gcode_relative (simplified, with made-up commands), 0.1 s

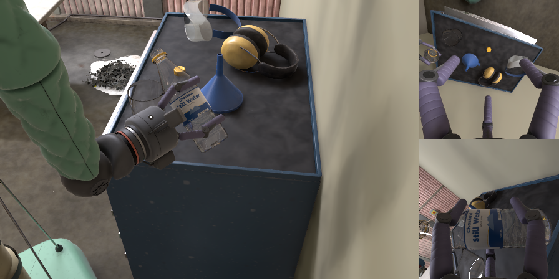R 520 -392 122, 99 11 0, 11 -98 -17, 80. L 566 -80 377, 0 0 -100, 0 100 0, 102. Camera 193 -855 563, 43 59 -68, 80 -60 -1

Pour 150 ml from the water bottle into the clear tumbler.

T1 G91 G1 X-1.0 Y0.4 Z-0.3 A-3.9 B-0.2 C0.1 S76.7
